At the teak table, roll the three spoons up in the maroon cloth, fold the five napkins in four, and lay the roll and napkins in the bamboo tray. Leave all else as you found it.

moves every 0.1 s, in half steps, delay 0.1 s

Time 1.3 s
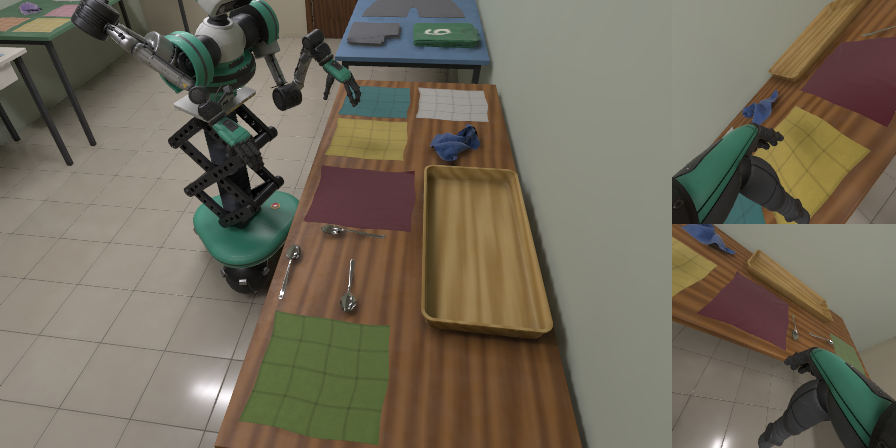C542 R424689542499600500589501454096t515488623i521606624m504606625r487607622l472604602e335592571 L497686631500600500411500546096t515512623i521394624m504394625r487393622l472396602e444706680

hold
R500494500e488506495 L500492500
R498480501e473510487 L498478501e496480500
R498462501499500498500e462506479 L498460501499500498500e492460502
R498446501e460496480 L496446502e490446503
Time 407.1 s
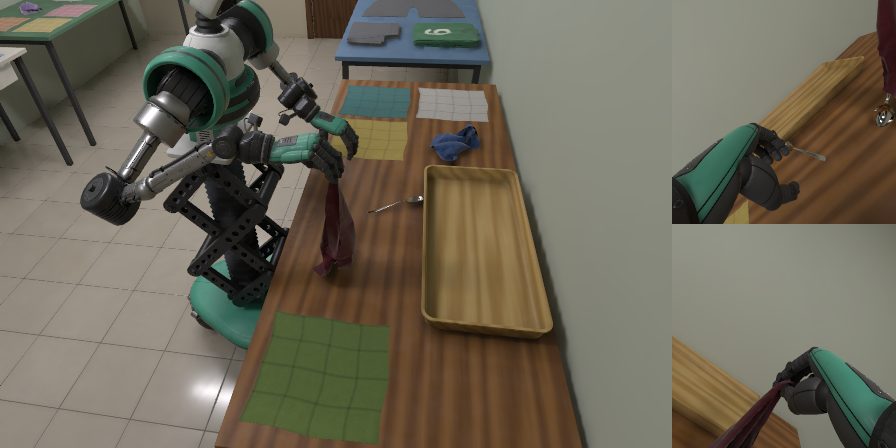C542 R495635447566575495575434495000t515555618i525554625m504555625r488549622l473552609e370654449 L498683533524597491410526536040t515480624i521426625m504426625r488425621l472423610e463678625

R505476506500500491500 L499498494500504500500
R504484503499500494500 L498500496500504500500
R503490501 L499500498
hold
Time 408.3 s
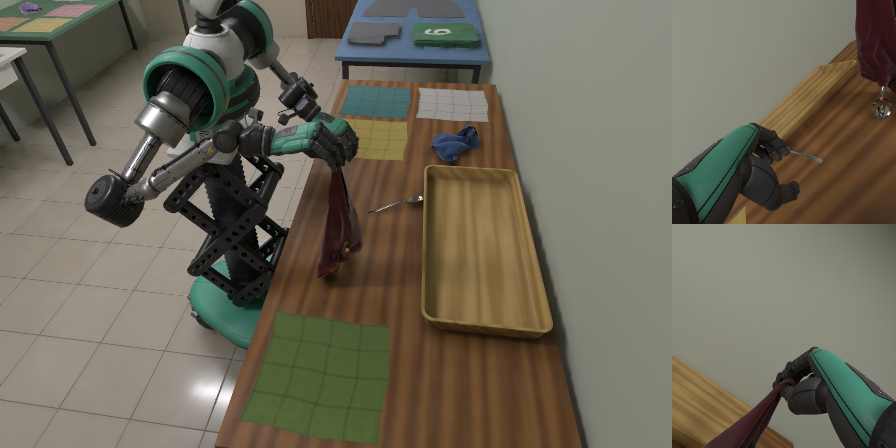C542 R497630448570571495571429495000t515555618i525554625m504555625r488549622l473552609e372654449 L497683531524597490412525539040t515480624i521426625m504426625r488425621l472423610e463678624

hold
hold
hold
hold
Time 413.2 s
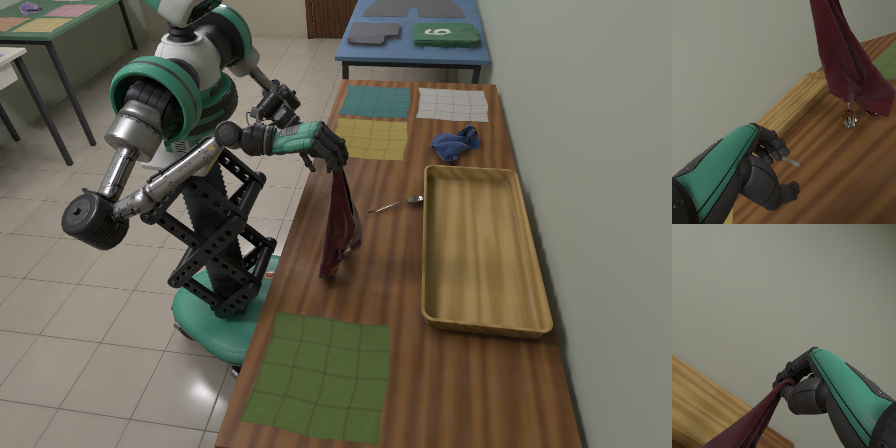C542 R497630448570571495571430495000t515555618i525554625m504555625r488549622l473552609e373648424 L482683517524597490412525539040t515480624i521426625m504426625r488425621l472423610e449678611

R526498520 B488487501
R528500519 B489488501
R526498520 B489489500
R524498519 B490489500
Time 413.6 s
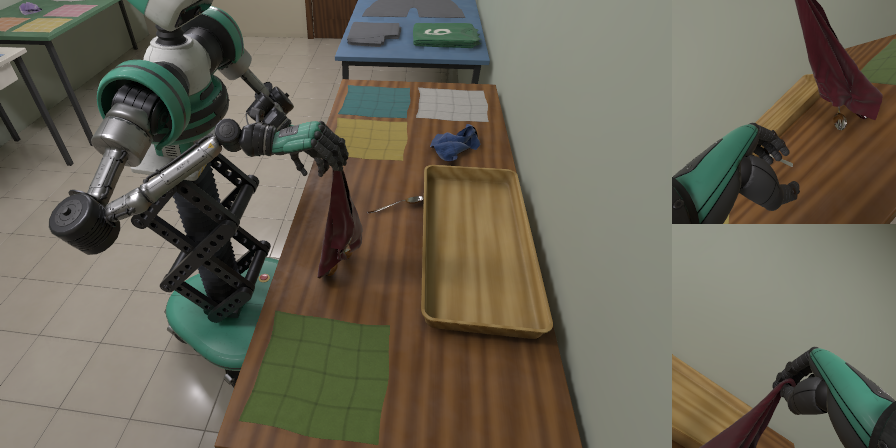C542 R497630448570571495571430495000t515555618i525554625m504555625r488549622l473552609e374642416 L477683513524597490411526539040t515480624i521426625m504426625r488425621l472423610e443678607

R521498518 B490490500
R517498516 B491491501
R517500511 B492492500
R515498512e515458490 B494493500
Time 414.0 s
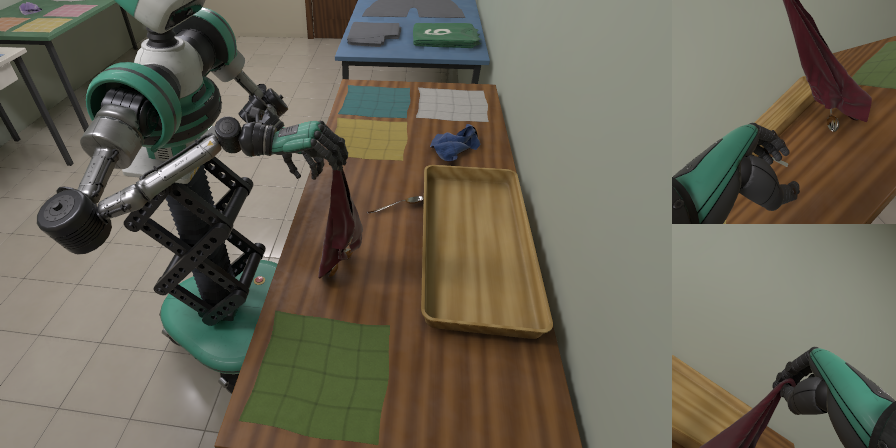C542 R497630448570571495571429495000t515555618i525554625m504555625r488549622l473552609e374635410 L472683510524597490411526539040t515480624i521426625m504426625r488425621l472423610e439678603

R512500510e511460492 B495495500
R508500507e509470495 B496496501
R505500506
hold
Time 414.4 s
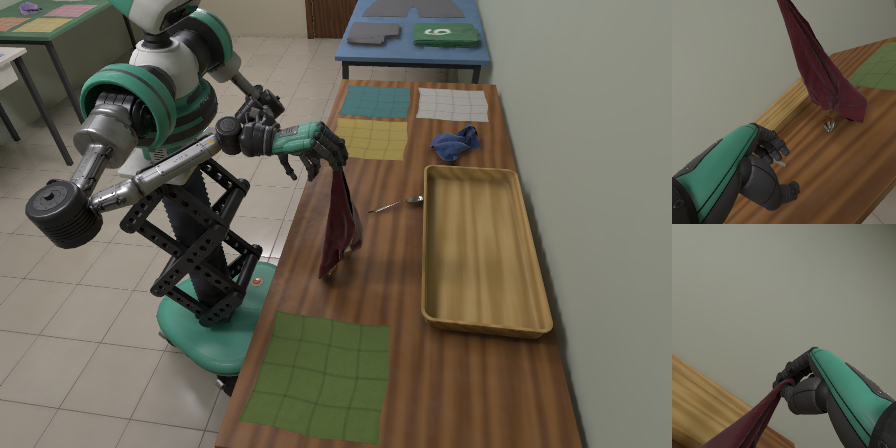C542 R497630448570571495571429495000t515555618i525554625m504555625r488549622l473552609e374628406 L470683509524597490411525539040t515480624i521426625m504426625r488425621l472423610e436678601

hold
hold
hold
hold
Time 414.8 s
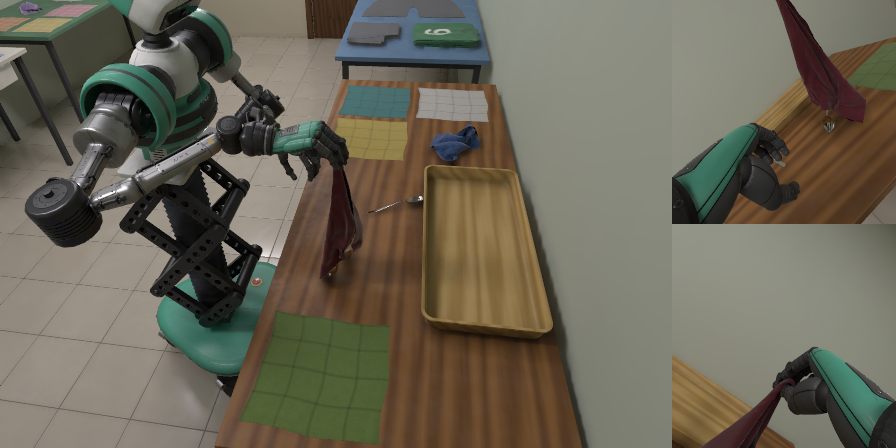C542 R497630448570571495571429495000t515555618i525554625m504555625r488549622l473552609e375627406 L470683509524597490411525539040t515480624i521426625m504426625r488425621l472423610e436677601

hold
hold
hold
hold
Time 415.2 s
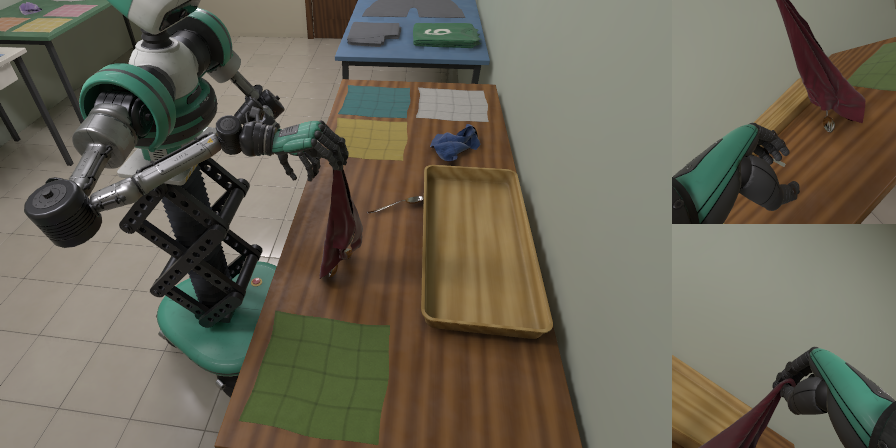C542 R497630448570571495571429495000t515555618i525554625m504555625r488549622l473552609e375627406 L470683509524597490411525539040t515480624i521426625m504426625r488425621l472423610e436677601

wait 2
L501502497497498499500r500501500l500501500
L502504495495498498500t500499500i500501500m500501500r500502500
L504510491492496497500
L507514487489494497500i499500500l500501500
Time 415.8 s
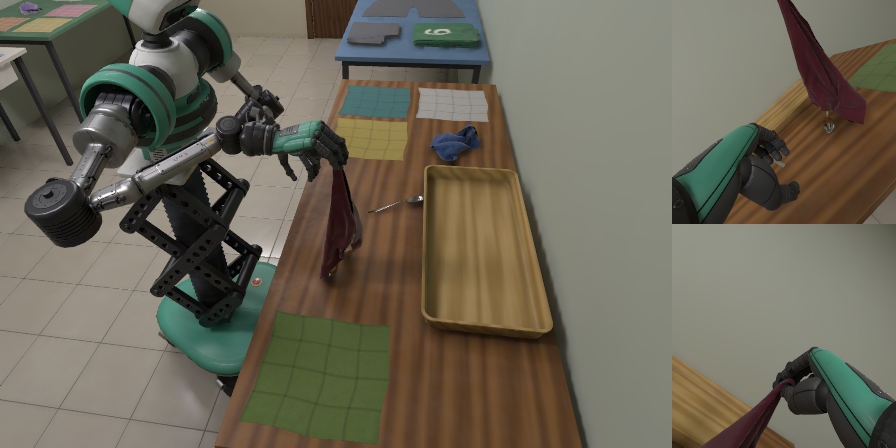C542 R497630448570571495571429495000t515555618i525554625m504555625r488549622l473552609e375627406 L471683508524596489411527538039t515480624i521426625m504426625r488425621l472424610e435678601

L510518481485490497500t500495500i500502500m500501500
L512522476480488497500t499500500i500499500r500501500l500501500
L515524472477486494500t500496500i500502500m500502500
L516528469474486493500t500501500i500499500m500501500r500501500l500501500
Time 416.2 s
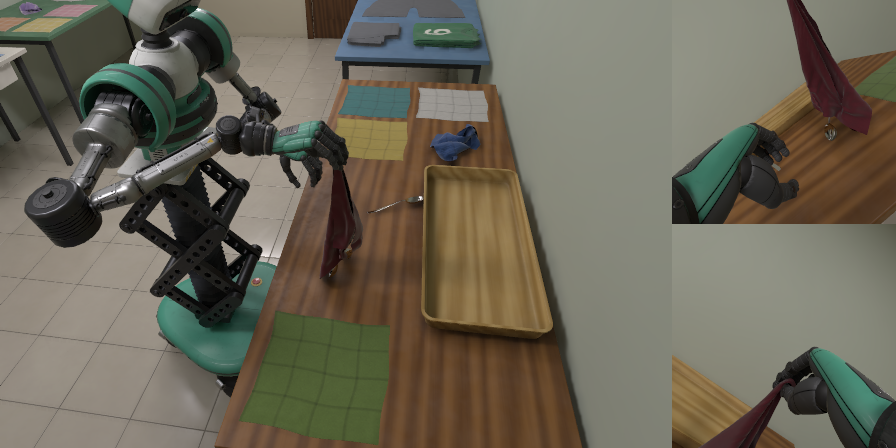C542 R497630448570571495571429495000t515555618i525554625m504555625r488549622l473552609e375627406 L473686504527594481410532529035t515477624i521427625m504427625r488427621l472425610e432680601

L516530467471484492500i500502500m500501500
L517534464469484493500t500501500m500501500r500501500l500502500
L519534463469482492500i500502500
L518536461469482492500t500499500m500501500r500501500e476514476
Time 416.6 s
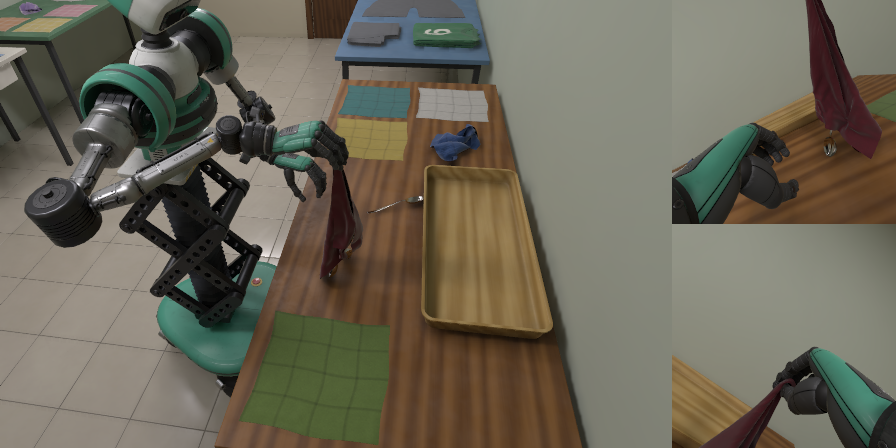C542 R497630448570571495571429495000t515555618i525554625m504555625r488549622l473552609e375627406 L476692497534588467409540513034t515478624i521428625m504429625r488428621l472426610e427683599

L518536461469482492500t500496500i500502500m500501500e478512471
L518536461469482492500t500499500m500501500r500501500l500501500e478512466
L518536461469482492500t500496500i500502500m500502500e477510460
L516536462469482492500t500501500i500499500m500501500r500502500e480508457
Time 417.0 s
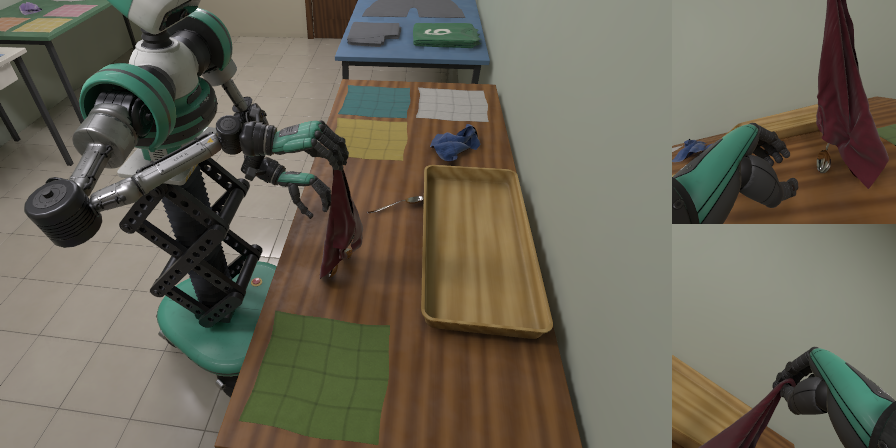C542 R497630448570571495571429495000t515555618i525554625m504555625r488549622l473552609e375627406 L481699488544577454411545492030t515475624i521430625m504430625r488429621l472427610e422685593

L517532464471484492500i500501500
L515532468472484494500t499500500i500501500l500501500
L514528470475486495500t500499500m500501500
L510526472478488496500t500499500i500499500r500501500l500502500
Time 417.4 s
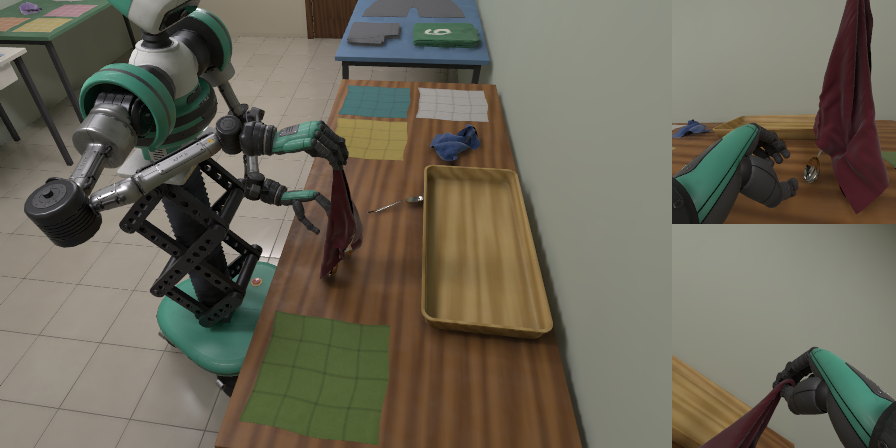C542 R497630448570571495571429495000t515555618i525554625m504555625r488549622l473552609e375627406 L485705481553564445416546473030t515476624i521431625m504431625r488431621l472428610e419687584

L510520477482490496500t501496499i500502499m500502499
L509518482485490497500t501500500i500499500m500501500
L507512487489492497500t500496499i500502500m500501500e508494476
L504506491t500501501i500500501e513494486
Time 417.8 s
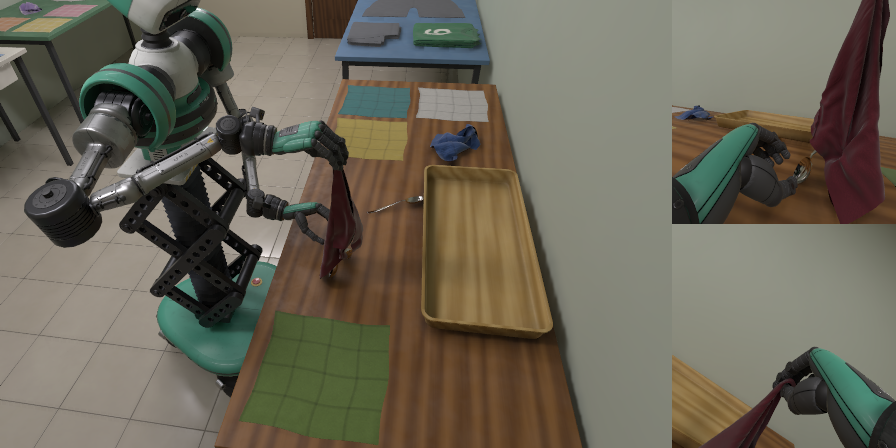C542 R497630448570571495571429495000t515555618i525554625m504555625r488549622l473552609e375627406 L487710475560555441420544460026t515473624i521432625m504432625r488431621l472430610e418686576

L502502495497498499500t500497500i500501500
Lt500502500
Lt500501500
hold
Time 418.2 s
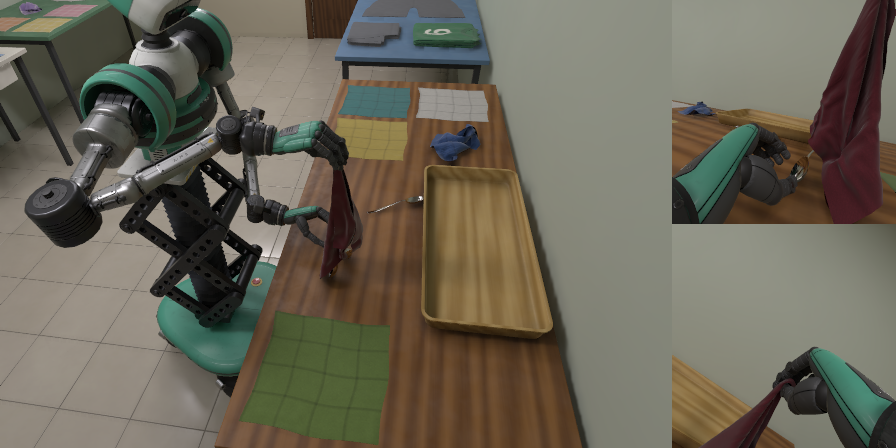C542 R497630448570571495571429495000t515555618i525554625m504555625r488549622l473552609e375627406 L488711474561552441421544457025t515472624i521433625m504433625r488432621l472430610e419685573

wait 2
L504502498
L506506495e515494494
L512510489e523488488
L516512483e527486482
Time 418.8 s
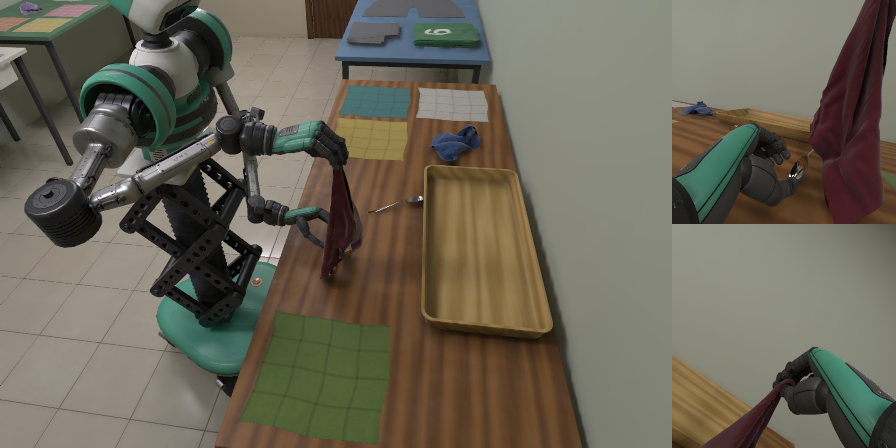C542 R497630448570571495571429495000t515555618i525554625m504555625r488549622l473552609e375627406 L488711474561552441421544457026t515474624i521433625m504433625r488432621l472430610e420685573

L518516479e526482475
L520518478e528480472
L521516480e524480472
L518514482e517482473
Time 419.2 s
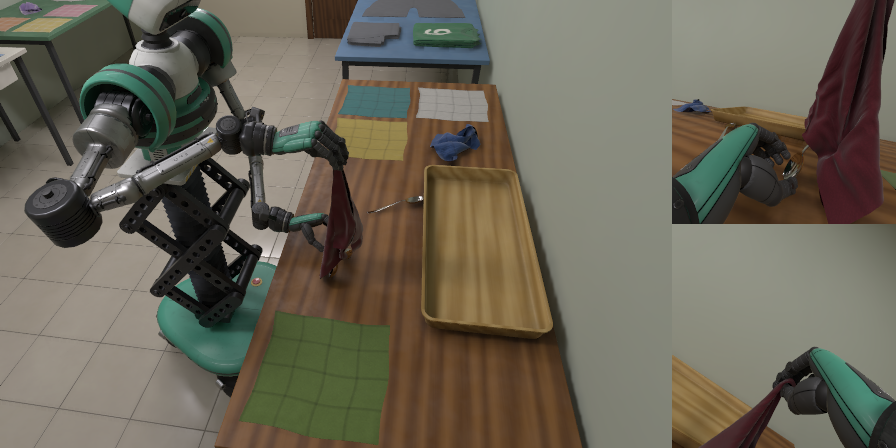C542 R497630448570571495571429495000t515555618i525554625m504555625r488549622l473552609e375627406 L492715470562552441421544457026t515474624i521433625m504433625r488432621l472430610e426681568

L513512486e513484477
L509508491e512486485
L504504495
hold
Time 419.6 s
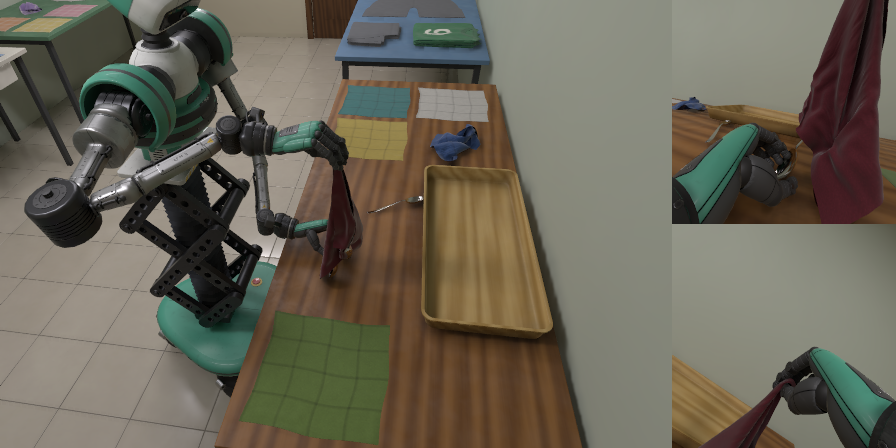C542 R497630448570571495571429495000t515555618i525554625m504555625r488549622l473552609e375627406 L495717467562552441421544457026t515474624i521433625m504433625r488432621l472430610e429678563

hold
L500498500t500498500i500502500m500503500r500502500l501503500
Lt500495500i500504500m500505500r500504500l501506500
hold
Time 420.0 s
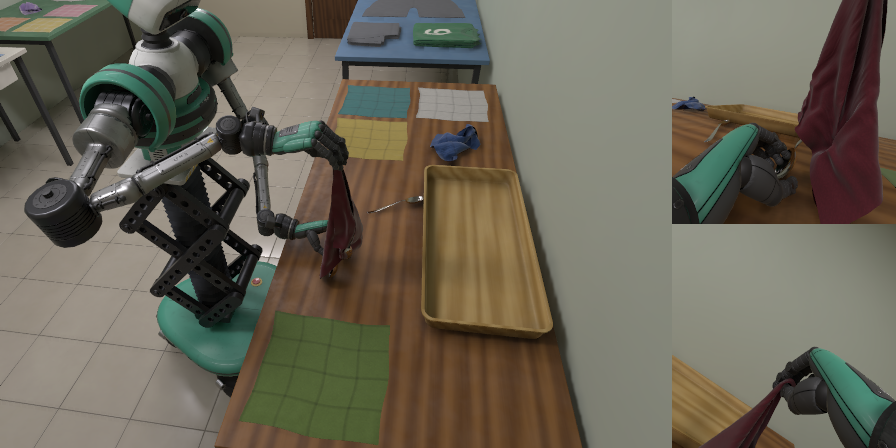C542 R497630448570571495571429495000t515555618i525554625m504555625r488549622l473552609e375627406 L495717467561552441421544457024t515473624i521434625m504434625r488432621l472431610e429678563

Lt500496500i500504500m500504500r500504500l500504500
Li500501500m500501500r500504500
Lt501491497i500505499m500503499
Lt500499500i501500500m500501500
Lt500492498i500504499m500502499
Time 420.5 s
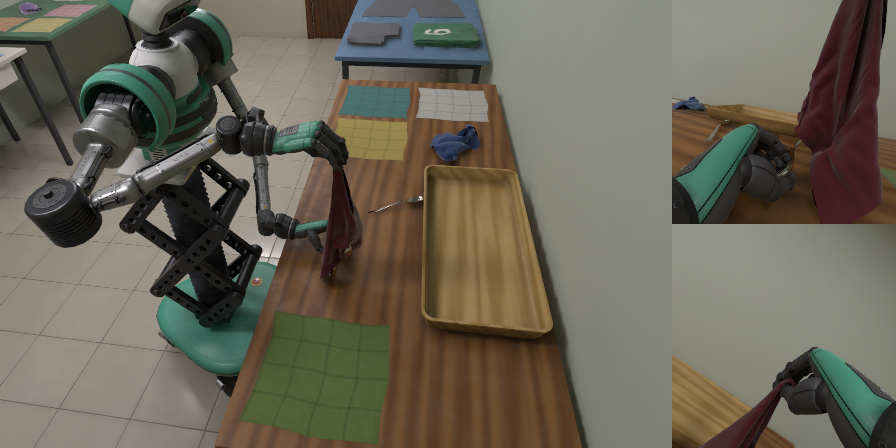C542 R497630448570571495571429495000t515555618i525554625m504555625r488549622l473552609e375627406 L495717467561552441421544457014t516467624i521438625m504439625r488438621l473436610e429678563

Lt499503502i500500501m500501501r500501500l500503500
Lt499499501i500503501m500504501r500504500l500506500
Lt500500502i500503501m500504501
Lt500496500i500505500m500505500r500504500l500506500
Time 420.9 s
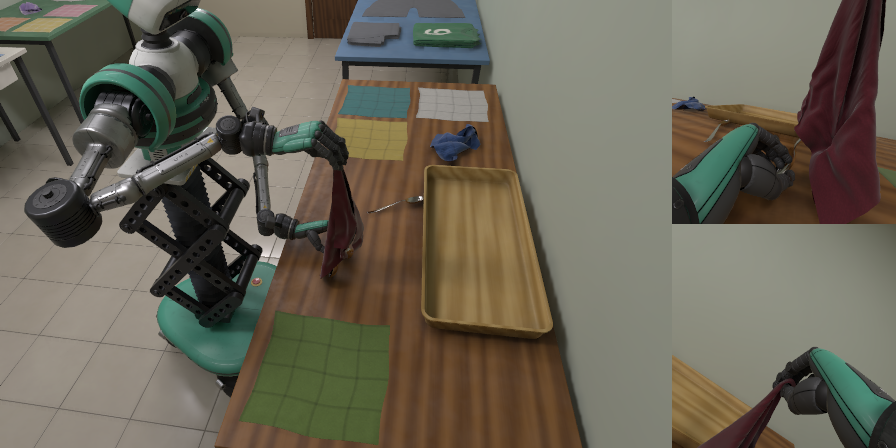C542 R497630448570571495571429495000t515555618i525554625m504555625r488549622l473552609e375627406 L495717467561552441421544457009t515465624i521440625m504441626r488440621l472439610e429678563

Lt500495500i500506500m500506500r500504500l500506500
Lt500494500i500506500m500506500r500504500
Lt500496499i500503499m500501499r500506500l500504499
Lt501486495i499508497m500504498l500501499
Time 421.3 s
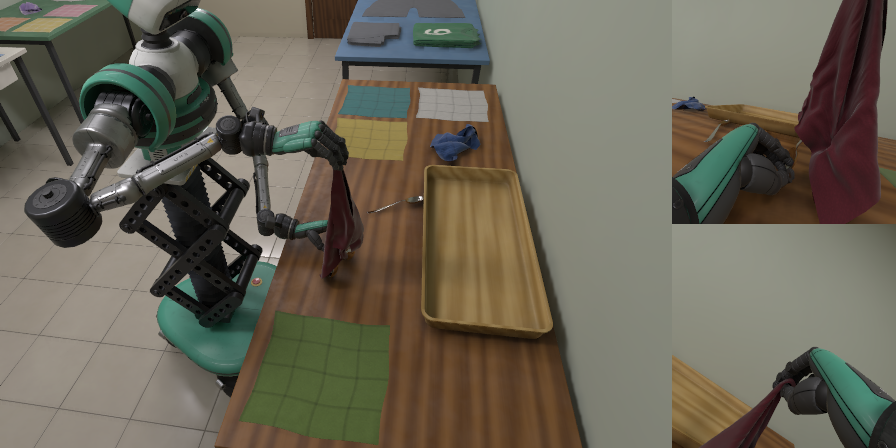C542 R497630448570571495571429495000t515555618i525554625m504555625r488549622l473552609e375627406 L495717467561552441421544457000t515460625i521446626m504448626r488445621l472446610e429678563

Lt502479491i499512495m500506497
Lt503477490i499514495m500507497l500499500
Lt503477489i499515494m501507497
Li498514494m501506497
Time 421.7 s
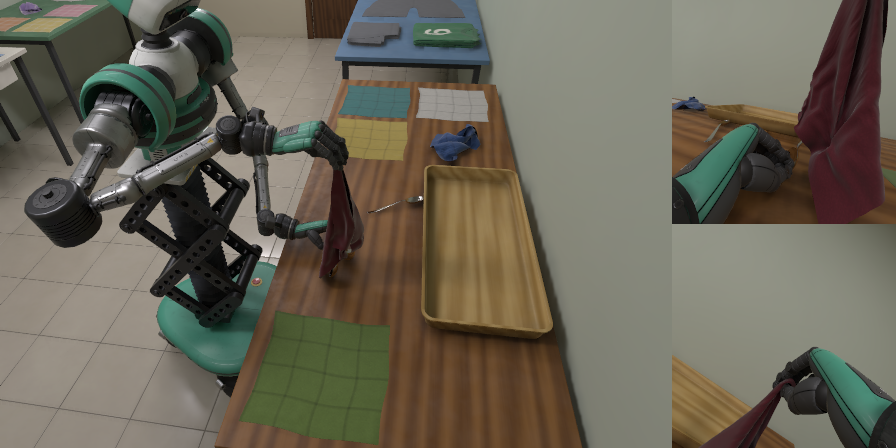C542 R497630448570571495571429495000t515555618i525554625m504555625r488549622l473552609e375627406 L495717467561552441421544457000t515454623i522448626m504450625r488449621l472447609e429678563

hold
hold
hold
Lt503487495i497510496m500504498
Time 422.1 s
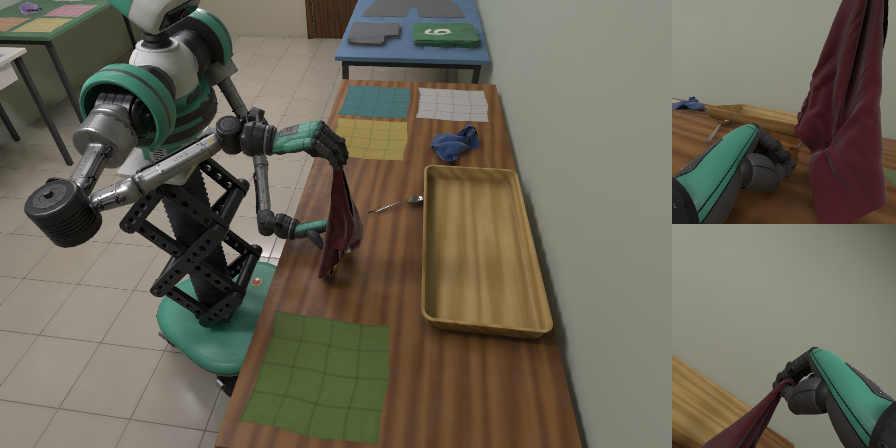C542 R497630448570571495571429495000t515555618i525554625m504555625r488549622l473552609e375627406 L495717467561552441421544457000t514452622i523449626m504450625r488450621l472447609e429678563

Lt501497498i498504498m499502499
Lt500502500i499502499m499500500
Li500502499
hold
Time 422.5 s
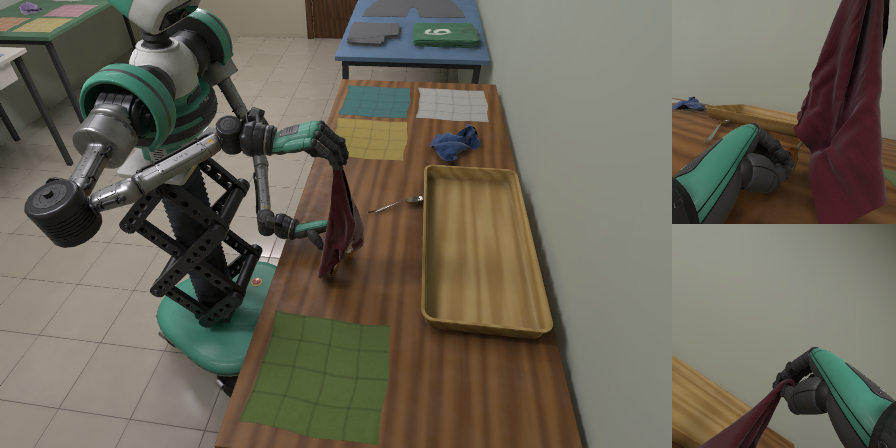C542 R497630448570571495571429495000t515555618i525554625m504555625r488549622l473552609e375627406 L495717467561552441421544457000t514455623i521448626m503450625r488450621l472447609e429678563

hold
hold
hold
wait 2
L500498504i500502500
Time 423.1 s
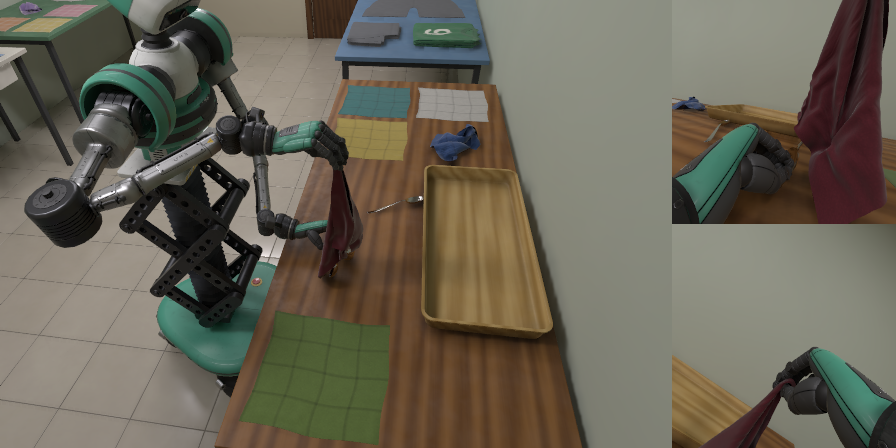C542 R497630448570571495571429495000t515555618i525554625m504555625r488549622l473552609e375627406 L495717467561552441421544457000t514456623i522447626m503450625r488450621l472447609e429678563

L503496510503502501500e512498514
L505494518505502502500e520498526
L506492524509504500500i500502499e524498533
L506494533512504501500
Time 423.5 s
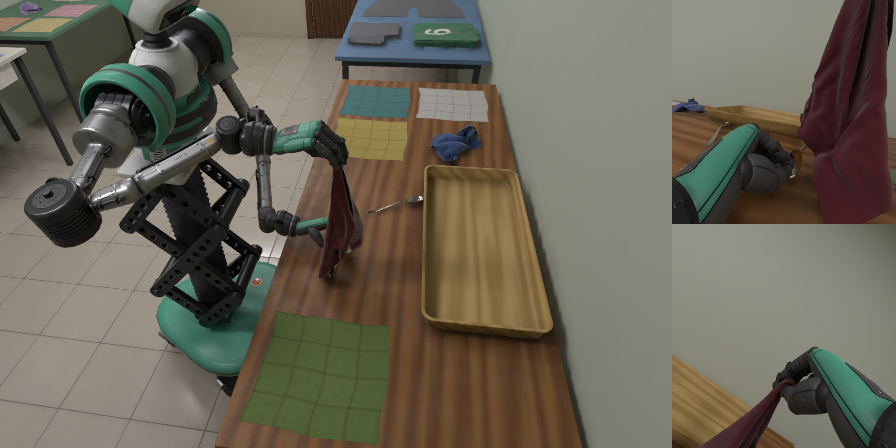C542 R497630448570571495571429495000t515555618i525554625m504555625r488549622l473552609e375627406 L496717469561554442420544459000t514456623i522447626m503450625r488450621l472447609e431678565

L509490538512504501500
L509488543512504501500
L511488546514506502500
L512488548516506501500
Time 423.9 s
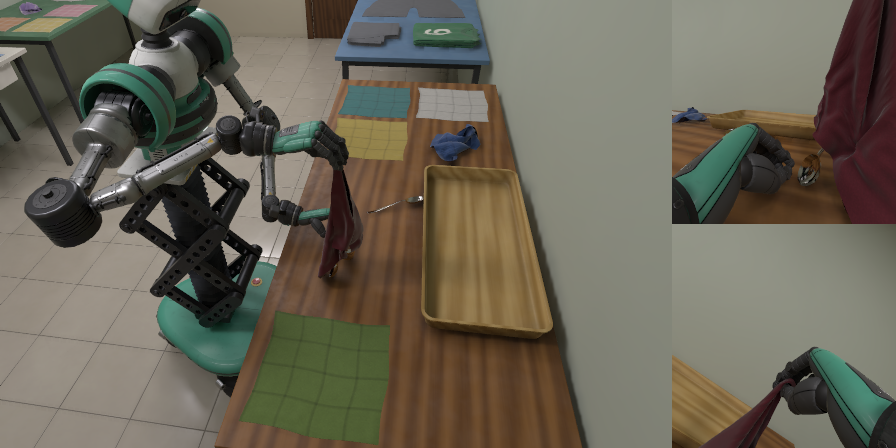C542 R497630448570571495571429495000t515555618i525554625m504555625r488549622l473552609e375627406 L497715477559559445419547465000t514456623i522447626m503450625r488450621l472447609e435678575

L512488548516506501500m501501500
L509490547514504502500
L511492546514504502500
L509494543512504501500
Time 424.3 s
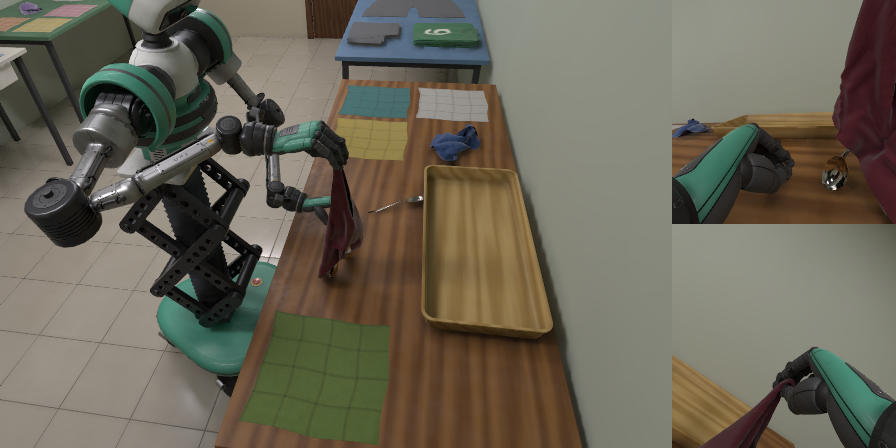C542 R497630448570571495571429495000t515555618i525554625m504555625r488549622l473552609e375627406 L499713487556566449417550473000t514456623i522447626m504450625r488450621l472447609e437678586

L510496540512504501500
L508496537510504502500
L508498537510504502500
L508498537508502503500
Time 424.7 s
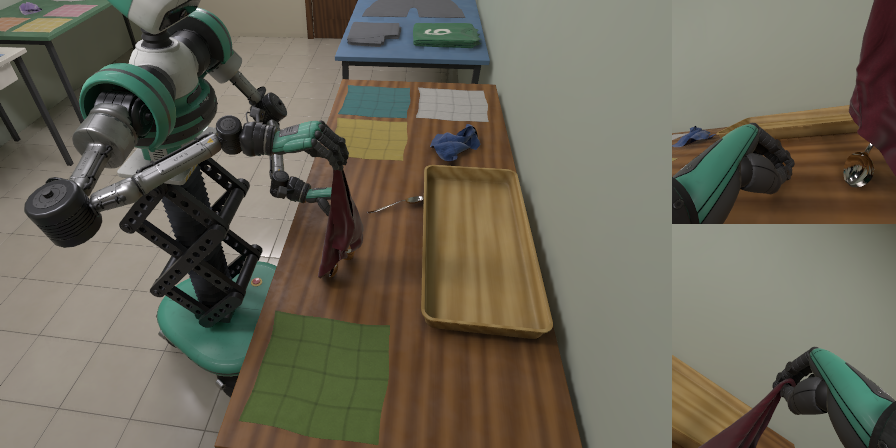C542 R497630448570571495571429495000t515555618i525554625m504555625r488549622l473552609e375627406 L501713495554570453416551480000t514456623i522447626m504450625r488450621l472447609e439677594

L509498538510502502500t500499499
L508498537510502502500
L507498535508504503500e510486533
L507498530506502503500
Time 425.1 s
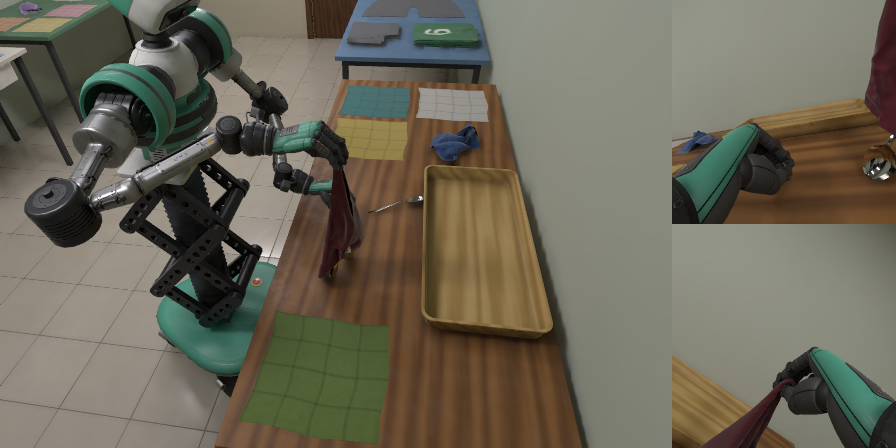C542 R497630448570571495571429495000t515555618i525554625m504555625r488549622l473552609e375627406 L502713502552574457415551485000t514456623i522448626m504450625r488450621l472447609e439675601

L508498528505502502500
L504500521505502502500
L503500514
hold
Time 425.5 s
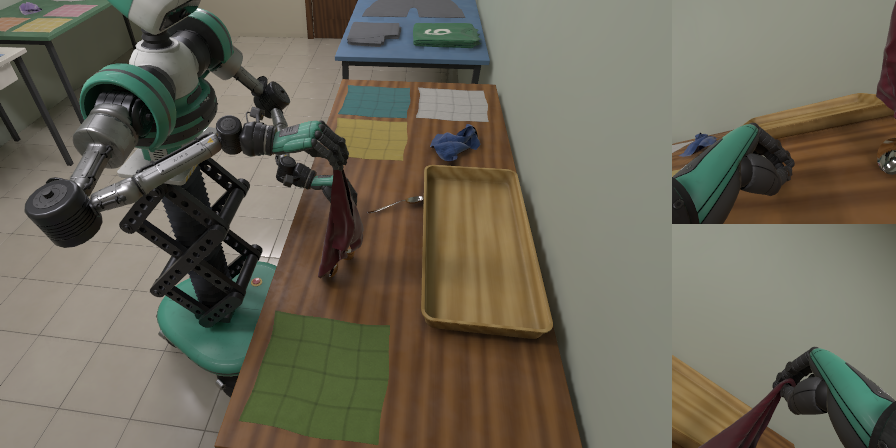C542 R497630448570571495571429495000t515555618i525554625m504555625r488549622l473552609e375627406 L503713507550576459414550488000t514457623i522448626m504450625r488450621l472447609e440673606

hold
hold
L498500496t500499500m500500499r500499500
L497498490498498501500t500503501i500499500m500498500r500497500l500498500
L495498482494496501500t500510501i500492500m500490500r500491500l501493500
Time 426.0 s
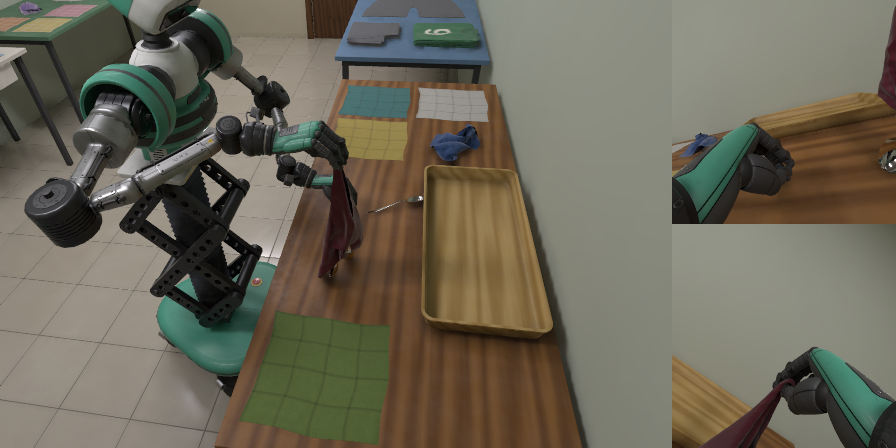C542 R497630448570571495571429495000t515555618i525554625m504555625r488549622l473552609e375627406 L503713508550576459414550488000t514457623i522448626m504450625r488449621l472447609e440673607

L492496477491494500500t500507501i500496500m500494501r500495500l500495500
L490498469488492502500t500510501i499491500m500491500r500491500l500493500
L490496464486490503500t500504500i499497500m500497500r500497500
L488494456484490504500t500508500i499492500m500492500r500492500l500491500e495512455
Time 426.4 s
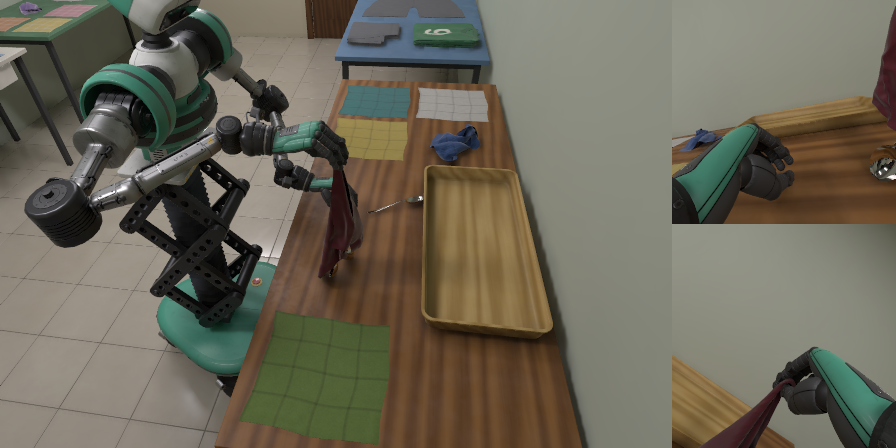C542 R497630448570571495571429495000t515555618i525554625m504555625r488549622l473552609e375627406 L502712503551575457414548482008t514465624i522442626m504442625r488442621l472441609e439675602

L485494454484490504500t500502500i500498500m500497500r500498500l500496500e495510451
L486494451483490502500t501506501i500494500m500493500r500493500l500492500
L485496449483488502500t501502501i500498500m500498500r500497500l500497500
L487494448481488503500t501507500i500493500m500492500r500492500l500493500
